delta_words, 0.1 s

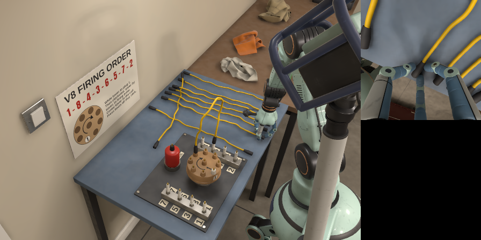R 371 1070 1041, -4 100 -5, 53 6 84, 22, tips 0 -21 147, 15 8 145, -18 8 145. Base. Camera 1904, 1 69 73, 100 -1 0

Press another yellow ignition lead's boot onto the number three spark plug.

R left 1 down 10 near 3 tipnear 1 close 13t500513495i490495495m510496496
